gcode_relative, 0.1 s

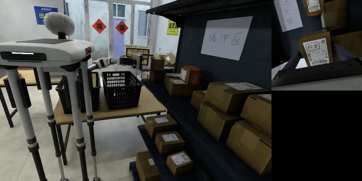R 211 -652 668, -11 -99 0, -1 0 -100, 110. Base. Camera -913 -431 901, 92 -9 -39, -7 -100 5

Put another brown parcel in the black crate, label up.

G91 G1 X0.0 Y0.0 Z0.0 A0.0 B0.0 C0.0 S71.9
